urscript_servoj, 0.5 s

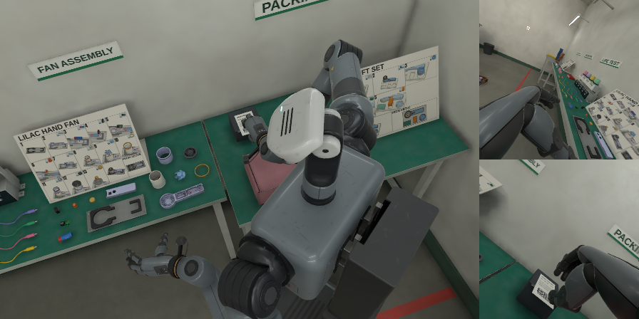R joints 65 73 -121 126 -13 -93 141, 496 -296 929, 47 -29 -84, 72 -42 55, 27, tips 17 26 123, 26 69 124, 6 70 124, -13 40 66. L joints -30 31 -24 123 -55 -45 153, 465 253 953, 83 -34 -44, -39 -92 -1, 96, tips 17 13 122, 29 -106 123, 6 -107 125, -18 -107 121. Torso joints 724. Base. Camera -116 352 2004, 42 -40 -81, -78 -62 -10
servoj([1.1410, 1.2817, -2.1162, 2.1923, -0.2229, -1.6158, 2.4662]) # right
rq_move(182) # right
set_thumb([0.017, 0.026, 0.123]) # right
set_index([0.026, 0.069, 0.124]) # right
set_middle([0.006, 0.070, 0.124]) # right
set_ring([-0.013, 0.040, 0.066]) # right
servoj([-0.5297, 0.5424, -0.4247, 2.1525, -0.9529, -0.7781, 2.6739]) # left
rq_move(0) # left
set_thumb([0.017, 0.013, 0.122]) # left
set_index([0.029, -0.106, 0.123]) # left
set_middle([0.006, -0.107, 0.125]) # left
set_ring([-0.018, -0.107, 0.121]) # left
set_torso([0.724])
set_base([0.000, 0.000, 0.0000])

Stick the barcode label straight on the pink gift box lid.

servoj([1.0867, 1.3158, -2.0749, 2.1731, -0.2397, -1.6263, 2.4729]) # right
rq_move(169) # right
set_thumb([0.017, 0.022, 0.123]) # right
set_index([0.026, 0.071, 0.124]) # right
set_middle([0.006, 0.071, 0.125]) # right
set_ring([-0.013, 0.040, 0.067]) # right
servoj([-0.5295, 0.5424, -0.4251, 2.1551, -0.9515, -0.7807, 2.6712]) # left
set_index([0.029, -0.105, 0.124]) # left
set_ring([-0.018, -0.106, 0.121]) # left
set_base([0.000, 0.000, 0.0001])
